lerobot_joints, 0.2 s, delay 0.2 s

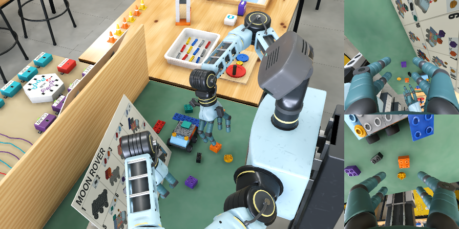R joints 107 59 -108 137 -68 79 3, 265 -144 992, -30 12 -95, -34 -94 -1, 63, tips 19 -39 131, 19 40 131, -19 41 131, -19 -40 131. L joints 123 70 -104 131 -59 86 41, 331 184 1095, -8 -25 -97, 95 -32 1, 43, tips 19 30 131, 19 -29 131, -19 -30 131, -19 30 131. Torso joints 717. Base. Camera 39 718 1973, 29 -64 -71, -92 -39 -3
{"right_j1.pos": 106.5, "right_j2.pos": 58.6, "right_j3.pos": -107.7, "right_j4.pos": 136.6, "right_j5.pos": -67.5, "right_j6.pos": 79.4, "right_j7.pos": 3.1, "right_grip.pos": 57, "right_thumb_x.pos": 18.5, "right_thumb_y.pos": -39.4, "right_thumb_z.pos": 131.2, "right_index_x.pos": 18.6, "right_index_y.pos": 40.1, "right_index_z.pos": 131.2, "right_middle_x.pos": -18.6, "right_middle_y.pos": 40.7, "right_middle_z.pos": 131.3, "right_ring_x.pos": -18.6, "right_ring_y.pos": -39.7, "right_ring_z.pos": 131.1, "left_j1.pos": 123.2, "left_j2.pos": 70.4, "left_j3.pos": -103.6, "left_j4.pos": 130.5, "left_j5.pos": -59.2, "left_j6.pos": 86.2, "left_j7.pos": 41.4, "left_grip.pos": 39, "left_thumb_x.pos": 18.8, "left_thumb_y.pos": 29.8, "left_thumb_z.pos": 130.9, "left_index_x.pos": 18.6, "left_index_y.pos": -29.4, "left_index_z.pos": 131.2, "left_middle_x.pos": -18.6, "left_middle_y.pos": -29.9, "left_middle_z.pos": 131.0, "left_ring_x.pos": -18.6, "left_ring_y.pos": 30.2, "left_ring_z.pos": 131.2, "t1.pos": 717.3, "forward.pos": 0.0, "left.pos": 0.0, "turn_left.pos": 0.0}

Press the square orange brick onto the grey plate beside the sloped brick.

{"right_j1.pos": 104.0, "right_j2.pos": 57.5, "right_j3.pos": -112.9, "right_j4.pos": 137.0, "right_j5.pos": -72.3, "right_j6.pos": 76.8, "right_j7.pos": -2.4, "right_grip.pos": 47, "right_thumb_x.pos": 18.5, "right_thumb_y.pos": -35.6, "right_thumb_z.pos": 130.8, "right_index_x.pos": 18.6, "right_index_y.pos": 34.0, "right_index_z.pos": 130.8, "right_middle_x.pos": -18.6, "right_middle_y.pos": 34.5, "right_middle_z.pos": 130.9, "right_ring_x.pos": -18.6, "right_ring_y.pos": -34.0, "right_ring_z.pos": 130.2, "left_j1.pos": 123.2, "left_j2.pos": 70.4, "left_j3.pos": -103.5, "left_j4.pos": 130.5, "left_j5.pos": -59.1, "left_j6.pos": 86.3, "left_j7.pos": 41.4, "left_grip.pos": 39, "left_thumb_x.pos": 18.8, "left_thumb_y.pos": 30.0, "left_thumb_z.pos": 130.9, "left_index_x.pos": 18.6, "left_index_y.pos": -29.2, "left_index_z.pos": 131.1, "left_middle_x.pos": -18.6, "left_middle_y.pos": -29.3, "left_middle_z.pos": 131.1, "left_ring_x.pos": -18.6, "left_ring_y.pos": 30.5, "left_ring_z.pos": 131.3, "t1.pos": 716.7, "forward.pos": 0.0, "left.pos": 0.0, "turn_left.pos": 0.0}
